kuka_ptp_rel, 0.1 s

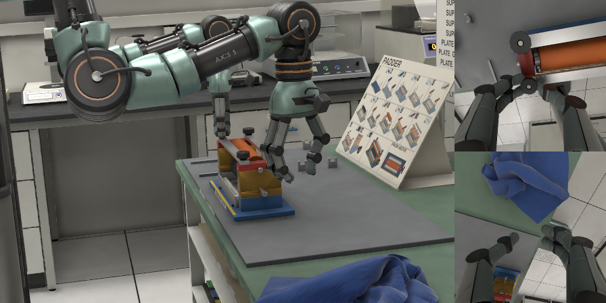R joints 2 23 107 24 -108 166, 421 -340 1015, 0 0 -100, -93 -36 0, 36, tips 0 -27 145, 12 26 147, -12 26 147. L joints -2 -2 107 -3 -105 77, 406 226 971, 0 0 -100, -22 -98 0, 17, tips 0 17 145, 12 -17 146, -12 -16 146. Torso joints 924. Base. Camera 84 -1488 1332, 19 96 -23, 98 -20 -5

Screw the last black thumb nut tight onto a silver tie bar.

L: PTP_REL {A1 -0.04, A2 0.02, A3 0.02, A4 0.03, A5 -0.01, A6 -11.21}
L: GRIP(1.3)
L: SET_thumb({thumb_x 0.0, thumb_y -1.5, thumb_z -1.0})
L: SET_index({index_x 0.0, index_y 1.0, index_z -0.5})
L: SET_middle({middle_x 0.0, middle_y 1.1, middle_z -0.5})
